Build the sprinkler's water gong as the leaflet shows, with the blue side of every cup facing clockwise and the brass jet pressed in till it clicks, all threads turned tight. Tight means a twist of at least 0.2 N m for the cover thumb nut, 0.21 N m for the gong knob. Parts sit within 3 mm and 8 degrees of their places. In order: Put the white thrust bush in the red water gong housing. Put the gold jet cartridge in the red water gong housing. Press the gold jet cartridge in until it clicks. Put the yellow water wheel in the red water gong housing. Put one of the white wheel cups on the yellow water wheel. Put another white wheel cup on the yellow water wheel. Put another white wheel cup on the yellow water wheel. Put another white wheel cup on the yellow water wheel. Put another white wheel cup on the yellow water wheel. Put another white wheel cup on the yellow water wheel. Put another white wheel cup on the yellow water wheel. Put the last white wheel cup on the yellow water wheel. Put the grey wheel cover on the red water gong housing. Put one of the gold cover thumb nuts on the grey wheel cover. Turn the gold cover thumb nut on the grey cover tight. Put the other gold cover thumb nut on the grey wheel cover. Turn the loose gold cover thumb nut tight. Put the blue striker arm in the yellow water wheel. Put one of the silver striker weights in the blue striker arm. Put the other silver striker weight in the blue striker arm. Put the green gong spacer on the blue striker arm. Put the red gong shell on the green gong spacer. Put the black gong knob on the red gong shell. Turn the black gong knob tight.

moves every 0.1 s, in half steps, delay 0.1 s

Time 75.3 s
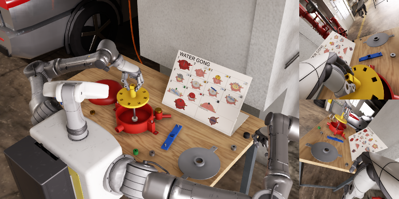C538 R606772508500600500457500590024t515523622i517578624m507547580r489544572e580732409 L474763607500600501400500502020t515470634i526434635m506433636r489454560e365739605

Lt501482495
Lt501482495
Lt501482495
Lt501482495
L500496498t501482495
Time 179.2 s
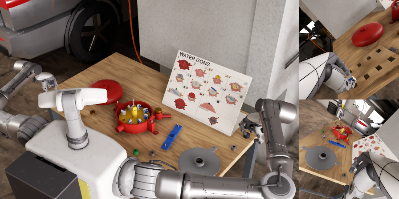C538 R598772527500600500442500581024t515523622i517578624m507547580r489544572e590732426 L359801656500600500431500428003t516462634i517434635m507452574r490456566e320755554

L582458453500536498500
L591468447500544498500
L595474446498548500500t500495499r500500499
L595480444498552500500
L595482444498556498500
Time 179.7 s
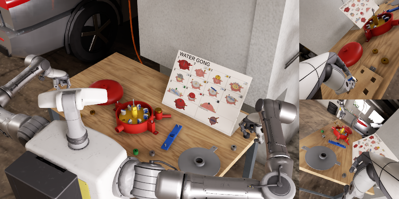C538 R598772527500600500442500581024t515523622i517578624m507547580r489544572e590732426 L382792643499600500409499458003t516462634i517434635m507452573r490455565e321752556

L597484444498560498500
L597484444500562498500
L597486444500562498500
L597488444498562500500
L597490444498562500500
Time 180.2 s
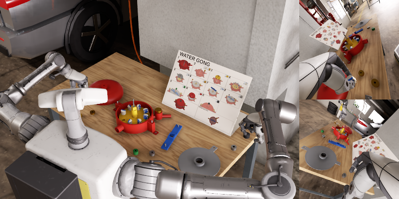C538 R598772527500600500442500581024t515523622i517578624m507547580r489544572e590732426 L408789629500600501401500513003t516462634i517434635m507452573r490456565e331755565

L599492444498562498500
L599494444498562498500
L597494444500558500500
L597496444500554500500
L595500444498550500500
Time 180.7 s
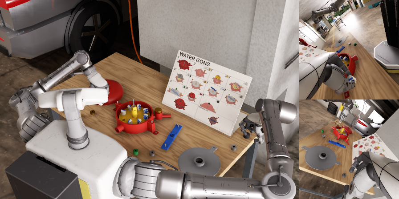C538 R598772527500600500442500581024t515523622i517578624m507547580r489544572e590732425 L434788614500600501423499564003t516462634i517434635m507452573r490456565e351759578

L595504444498546500500e588498533
L591512445500540498500e580488531
L574526456500530498500
L555540466500522498500
L528540480
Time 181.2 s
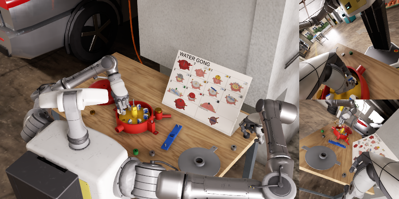C538 R599772527500600500442500581024t515523622i517578624m507547580r489544572e590732425 L458792601500600500453500588003t516462634i517434635m507452573r490456565e373760586

L507528493
L496514500500500500500
L496504500
hold
hold
hold
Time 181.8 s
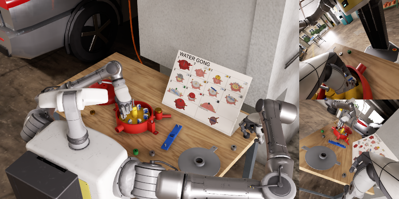C538 R599772527499600500442500581024t515523622i517578624m507547580r489544572e590732425 L460798599500600500455500589003t516462634i517434635m507452573r490456565e377764585

hold
L494500499
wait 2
L498498500
hold
L498498500
L496500504496502496500
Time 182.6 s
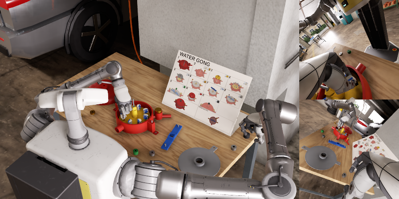C538 R599772527499600500442500581024t515523622i517578624m507547580r489544572e590732425 L460798600500600500455500589003t516462634i517434635m507452573r490456565e377764585

L494504505493506491500
L496510504
L498514502
L498514498500500500500
L498512498
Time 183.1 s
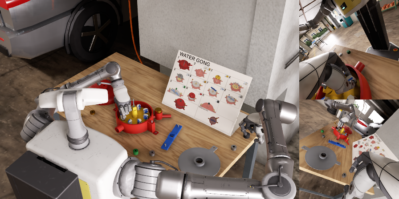C538 R599772527499600500442500581024t515523622i517578624m507547580r489544572e590732425 L460801601503600497458505590003t516462634i517434635m507452573r490456565e377765585

hold
hold
hold
L498504500
L498508498500496500500
L503506488500478500500
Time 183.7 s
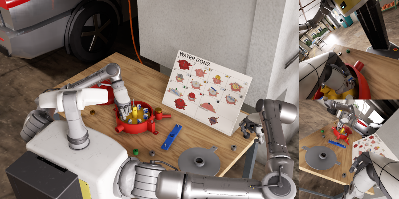C538 R599772527499600500442500581024t515523622i517578624m507547580r489544572e590732425 L460802601503600497458505590003t516462634i517434635m507452573r490456565e377766584

L510500479500458500500
L514498475500450498500
L514498479500452498500
L507498487498470498500
hold
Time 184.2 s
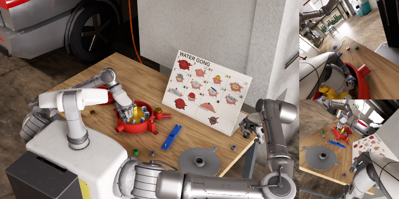C538 R598772527499600500442499581024t515523622i517578624m507547580r489544572e590732425 L463803596504600498429504570003t516462634i517434635m507452573r490456565e369770580

hold
hold
Lt500496499i500503500
Lt500499500i500501500
Lt500501500i500500499
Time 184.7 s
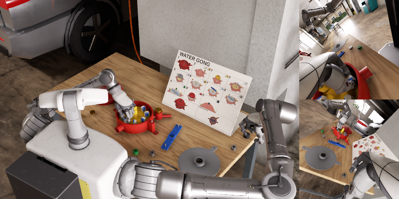C538 R599772527499600500442500581024t515523622i517578624m507547580r489544572e590732425 L463803596505600497426505567003t516462634i517433635m507452573r490456565e368771580

hold
Lt500501500i500499500
Lt500501500i500498501
Lt500503500i500496501
Lt499507500i500495500m500500502r500500502
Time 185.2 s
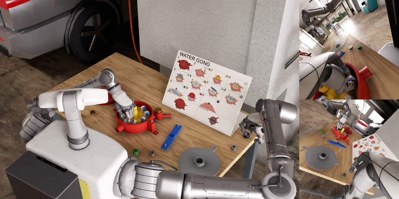C538 R599772527499600500442500581024t515523622i517578624m507547580r489544572e590732425 L463803596505600497426505567006t516464634i517432635m507452573r490456565e368771580

Lr500501504
Li499499500m500500502r500501505
L498496498m499500502
L498488498m499500502r500500502
L498474500502498500500m500500502
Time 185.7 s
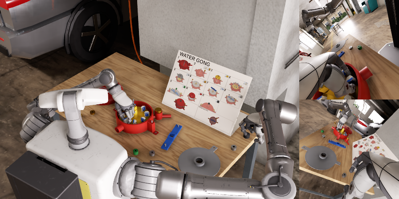C538 R599772527499600500442500581024t515523622i517578624m507547580r489544572e590732425 L463803595505600497426505567015t515471634i516427636m507453576r490457570e368771580

L498452502502494500500m500500502r500500501
L497432508500486502500m500500502
L496418524500470502500m500500502
L496410542500458502500m500500502
L495418564500448502500
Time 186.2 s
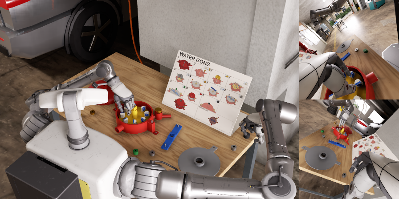C538 R599772527499600500442500581024t515523622i517578624m507547580r489544572e590732425 L463789598504600499418504558015t515471634i516427636m507453579r490457571e366764582

L493432580500442502500
L494450592500438502500
L494466600502438502500
L493482604502444502500
L492496600500450502500
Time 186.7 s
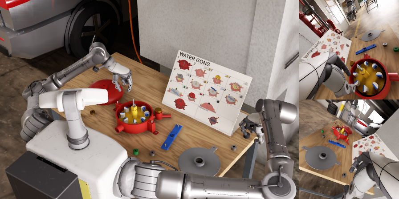C538 R598772527500600500442500581024t515523622i517578624m507547580r489544572e590732425 L462772621502600500400502507015t515471634i516427636m507453580r490457571e365754586

L495512582502462502500
L495526558502476502500
L496520528502488500500
hold
L498500498
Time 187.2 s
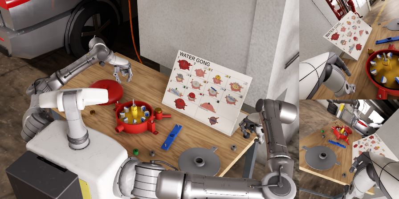C538 R599772527500600500442500581024t515523622i517578624m507547580r489544572e590732425 L461775640500600499403500477015t515471634i516427636m507453580r490457571e369753587

hold
Li500499500
Lt499505501i500494501m499500505
Lt497516502i501482503m499497522
Lt495529500i504471501m498476544
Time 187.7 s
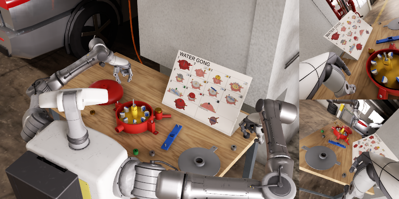C538 R599772527499600500442500581024t515523622i517578624m507547580r489544572e590732425 L461775640500600500403500477020t514474635i516423637m506453584r490457571e369754587

Lt495532498i507470498m497442547
Lt497523497i507480497m501446528
Li505491498m503462508
Lm502484500
Lm501493500
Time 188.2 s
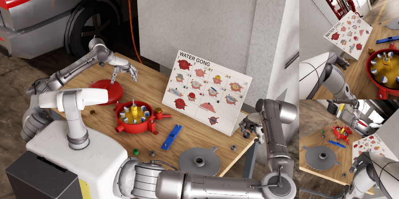C538 R599772527500600500442500581024t515523622i517578624m507547580r489544572e590732425 L461775640500600500403500477103t509510633i525389635m507392636r490457571e369754587

L500496496t500497501i501501500m500502500
L514484481500502500500t501493501i500504501m500508500
L529472464500506500500t502490501i500507500m500511500
L547478442500512500500t502490500i500509500m500511500
L560492425500516500500t501491500i500510500m500510500
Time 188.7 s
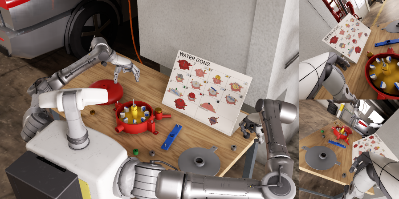C538 R598772527500600500442500581024t515523622i517578624m507547580r489544572e590732425 L465771635500600500402500480088t510501634i525395636m507398635r490457571e371753588

L567502417500518500500t501491500i500510500m500505500
L569506415500520500500t501497500i500504500m500505500
L569512415500522500500t500498500i500503500
L567514417500524500500t500498500i500503500
L567516419500526498500i500501500r500500499
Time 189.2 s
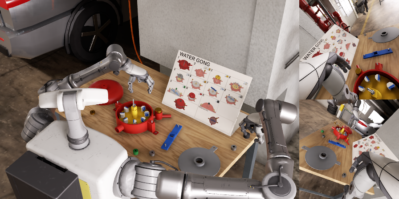C538 R599772527500600500442500581024t515523622i517578624m507547580r489544572e590732425 L484774612499600500400499499070t512492634i525406636m507407636r490457571e381756589

L567518419498526498500t500501500r500500501
L567520417498526500500t500499500i500501500r500500501
L567520417500528500500t500497500m500502500r499500500
L565520419500528498500t500501500i500499500m500501500
L565522419498528498500t500500499i500499500
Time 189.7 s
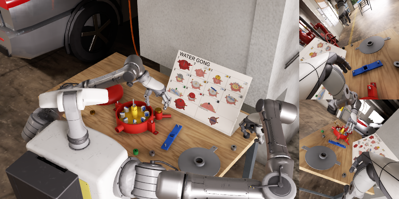C538 R599772527500600500442500581024t515523622i517578624m507547580r489544572e590732425 L504779590499600501403499524066t512490634i525408636m507409636r489457571e398760588

L565522419500528500500t500496500i500502500m500502500r500500499
L565524421500528500500t500500499i500500499m500499500r501500501
L565526419500526498500t500499500i500499500m500499500
L565526421500526498500t500501500i501500500r500500501
L565526421500526498500i500501500
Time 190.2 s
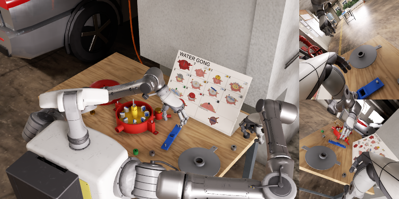C538 R599772527500600500442500581024t515523622i517578624m507547580r489544572e590732425 L523786568500600500413499549066t512489634i525406635m507409636r490457572e417763584

L565528419500524498500
L563530419500522500500i500501500
L563530421500520500500
L563532423500518498500
L560534427500516498500
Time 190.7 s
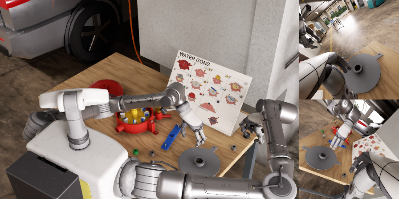C538 R599772527500600500442500581024t515523622i517578624m507547580r489544572e590732425 L541795547499600500425499566065t512489634i526408635m507408636r489457572e439765575

L547534440500512498500
L534530457500508498500
L516518477
L503504492
hold
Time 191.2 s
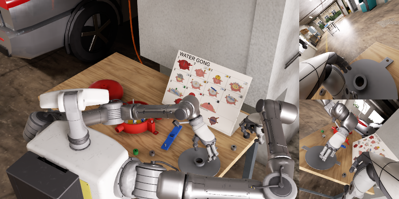C538 R599772527499600500442500581024t515523622i517578624m507547580r489544572e590732425 L552803535499600501431499572065t512489634i526409635m507408636r489457572e451766565

hold
L487504493498502498500
L477514488
L479526490
L487532493
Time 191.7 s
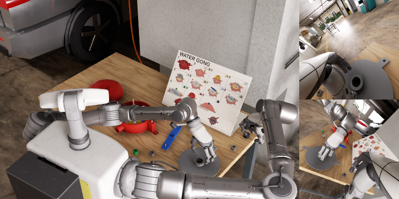C538 R599772527499600500442499581024t515523622i517578624m507547580r489544572e590732425 L549805533500600500432500573065t512489634i526409635m507408636r489457572e449769566

L494528496
L496520498
hold
L496502500
hold
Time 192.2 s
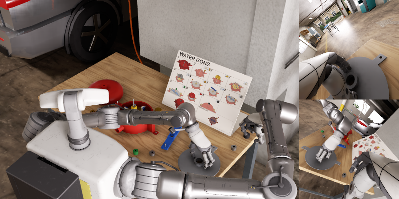C538 R599772527499600500442499581024t515523622i517578624m507547580r489544572e590732425 L548811533500600500432500573065t512489634i526409635m507408635r489457572e447772565

hold
Lt500498500i500502500m500502500
Lt501495500i500505500m500505500
Li500505500
Lt501496500i500505500m500505500
Lt501496500i500505500m500505500
Lt501496500i500505500m500505500
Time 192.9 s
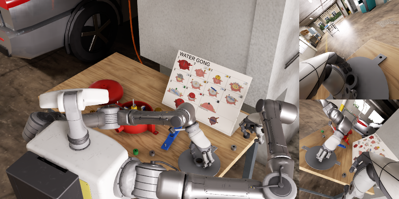C538 R599772527499600500442499581024t515523622i517578624m507547580r489544572e590732425 L548811533500600500432501573054t513484634i526415635m507414635r489457572e447773565

Lt501496500i500505500m500505500
Lt501496500i500505500m500505500
Li500505500m500505500
Lt500501500i500505500m500505500
Lt500499500i500501500m500501500
Lt501491499i499504499m500503499r500500499
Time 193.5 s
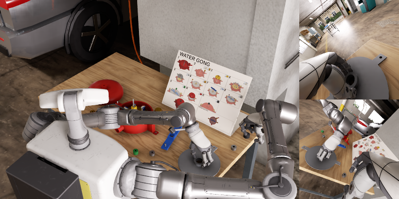C538 R599772527499600500442499581024t515523622i517578624m507547580r489544572e590732425 L548811533500600500432501573043t513481634i526421636m506421636r489457572e447773565

Lt501482497i499506498m500505498r500500497
Lt502479496i499509498m500509497r500500497
L498496498t501480496i499510498r500500497
L498486498t501480496i499511498m500510497r500500497
L496472500500498500500t501480496r500500497
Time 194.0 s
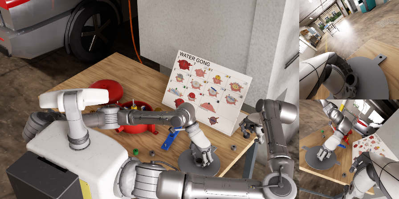C538 R599772527499600500442499581024t515523622i517578624m507547580r489544572e590732425 L548811533500600500432500573040t514478634i526422635m507422635r489457568e447772565

L489448507500492498500t501480496r500500497
L478426518500484498500t501480495r500499497
L461418537500474500500t501480495r500499497
L445422552500468500500t501480495r500499497
L435432561500462500500t501480496
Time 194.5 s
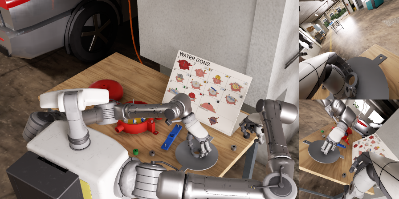C538 R599772527499600500442499581024t515523622i517578624m507547580r489544572e590732425 L544797537501600500423500564040t514478634i526422635m507422635r489456563e442769570

L430440568500458502500t501480496r500499498
L428448570500456502500t501480496
L426456572500452500500t501480496r500498499
L426460572500450500500t501480496
L424462574500448502500t501480495
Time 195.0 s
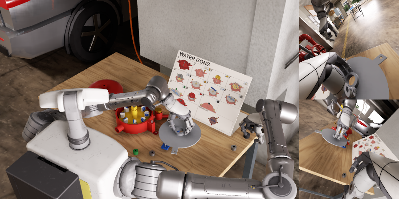C538 R599772527499600500442499581024t515523622i517578624m507547580r489544572e590732425 L525782555501600500404501529040t514478634i526422635m507423635r489454560e423767581

L423466576500448502500t501480495
L423468576500448502500t501480496
L421470578500448502500t501480496
L421474578500450500500t501480496
L421478578500452500500t501480496
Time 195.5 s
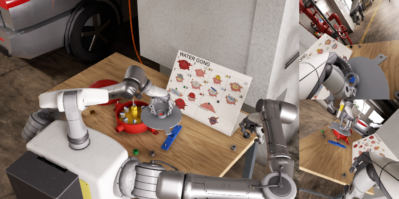C538 R599772527499600500442499581024t515523622i517578624m507547580r489544572e590732425 L505773576501600500402501480040t514478634i526422635m507423635r489453560e404766586

L419480578500454502500t501480496
L419484580500456502500t501480495
L419490580502460502500t501480495e444498497
L421504578502466502500t501480496
L428520570500472502500t501480496
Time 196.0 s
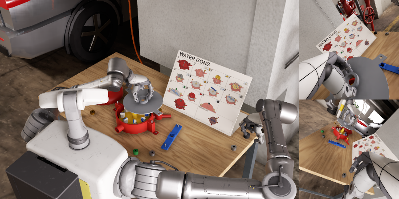C538 R599772527499600500442499581024t515523622i517578624m507547580r489544572e590732425 L484769597501600500419501442040t514478634i526422635m507422635r489453560e386764586

L454550544500482502500t501480496
L481572516t501480496
L496562502t501480496
L498536498t501479495
L498514498t501479495
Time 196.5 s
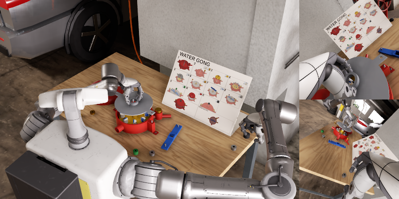C538 R599772527499600500442500581024t515523622i517578624m507547580r489544572e590732425 L474783607500600499427500431040t514478634i526422635m507423635r489453560e376771582

Lt501480495
Lt501480496
Lt501480496
Lt501480496
L496500498500498498500t501479495
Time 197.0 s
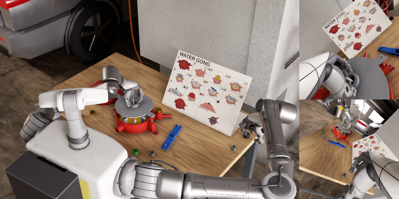C538 R599772527499600500442500581024t515523622i517578624m507547580r489544572e590732425 L474785607500600500427500431040t514478634i526422635m507423635r489453560e375772581

L496504498t501479495
L496510498t501480495
L498516498t501480496
L498524498t501480496
L498528500t501480496
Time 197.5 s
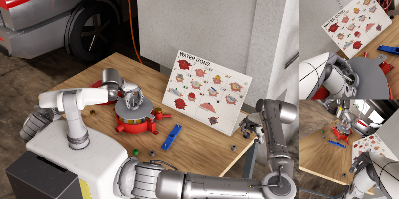C538 R599772527499600500442500581024t515523622i517578624m507547580r489544572e590732425 L474789607500600500428500431040t514478634i526422635m507423635r489453560e375774580

L496524500t501479495
L496514498t501479495
L498504498t501479495
Lt501480496
Lt501480496
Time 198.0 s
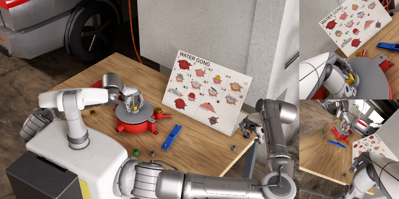C538 R599772527499600500442500581024t515523622i517578624m507547580r489544572e590732425 L474794607501600500428500431040t514478634i526422635m507423635r489453560e373777578

Lt501480496
L496498498t501479495
L498502498t501479495
L498508500t501479495
L498508500t501479496
L498506500t501480496
L498502498t501480495
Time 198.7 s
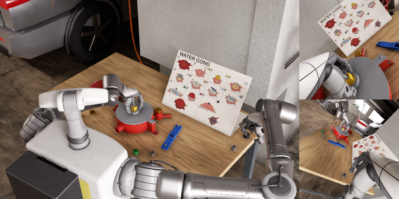C538 R599772527499600500442500581024t515523622i517578624m507547580r489544572e590732425 L474796607501600500428500431040t514478634i526422635m507422635r489453560e373778577

Lt501479495
Lt501479495
Lt501480496
L498500500t501485497i499508498m500507498
Lt500495499i500503499m500502499
Lt500501500i500499500m500499500
hold
Li500499500m500499500
Lt500501500i500499500m500499500
Lt500503500i500497500m500497500
Lt499506500i500494500m500492500r500501503
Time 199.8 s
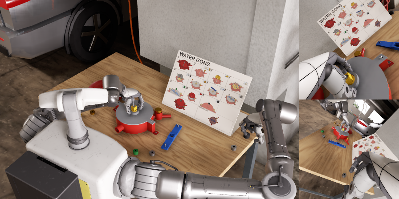C538 R599772527499600500442499581024t515523622i517578624m507547580r489544572e590732425 L474796607500600500428500431044t513480634i526420635m507420635r489453560e373778577

Lt498510500i499491500m500488500r500503507
Lt498510500m500488500r500503507
Lt499508500m500492500r500502506
Lt500501500m500495500r500500504
L498498500t501497500m500498500r500500503
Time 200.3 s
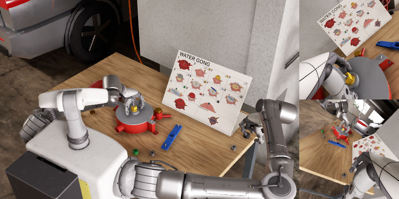C538 R599772527499600500442499581024t515523622i517578624m507547580r489544572e590732425 L474797607501600500428500431067t512492634i525411635m507407635r489457569e373779577

L498488500t501496500m500500501
L496476500t500494500i500503500m500502500
L488460503t501487499i500507500m500508499r500500497
L473450506t500500499i500499500m500501500r500500501
L443460515t499504500m500502500
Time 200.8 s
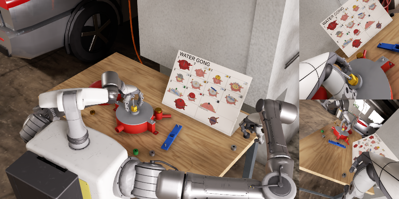C538 R599772527499600500442499581024t515523622i517578624m507547580r489544572e590732425 L472790608501600500428500431053t513482634i525415635m507410635r489456569e373776578

L416480525r500500502
L403500530m500501500
L401516532
L403524530
L407528530
